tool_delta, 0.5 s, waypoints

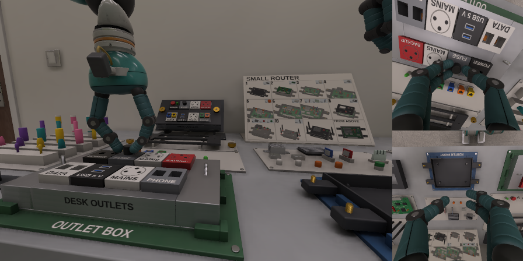R 264 -83 202, 0 100 0, -99 0 11, 30, tips 0 -24 146, 12 23 147, -12 23 147. L -123 67 276, 4 100 1, -99 4 -9, 15, tips 0 16 146, 12 -16 147, -12 -16 147. Base. Camera 133, 0 16 99, 100 0 0

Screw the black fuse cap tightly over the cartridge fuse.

R500500500500500500501t500500500i500500500m500500500 L498499500501504601485t500486494i500512496m500512496 B500500500
